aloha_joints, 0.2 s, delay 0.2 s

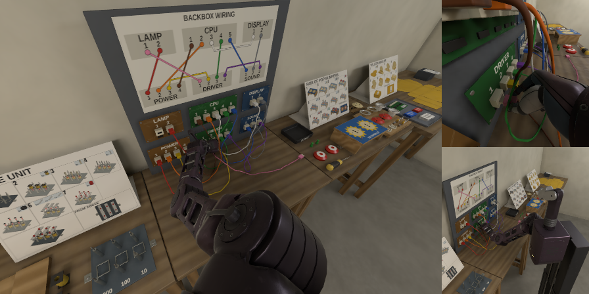R joints 40 14 72 58 -58 -38 90, 428 -644 970, 55 -39 -74, -62 -79 -5, 7, tips 8 27 106, 13 53 107, 6 38 52, -8 36 47, -19 35 43. Torso joints 852. Base. Head -65 43. Camera 86 -78 1578, 31 -66 -68, -90 -43 0
[0.696, 0.242, 1.258, 1.018, -1.016, -0.667, 1.574, 0.08, 0.008, 0.027, 0.106, 0.013, 0.053, 0.107, 0.006, 0.038, 0.052, -0.008, 0.036, 0.047, -0.019, 0.035, 0.043, 0.852, 0.000, 0.000, 0.000, -1.131, 0.752]

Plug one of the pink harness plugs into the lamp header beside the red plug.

[0.699, 0.247, 1.255, 1.004, -1.027, -0.666, 1.586, 0.00, 0.013, 0.041, 0.101, 0.014, 0.038, 0.102, 0.005, 0.038, 0.053, -0.009, 0.036, 0.047, -0.018, 0.035, 0.044, 0.852, 0.000, 0.000, 0.000, -1.130, 0.752]
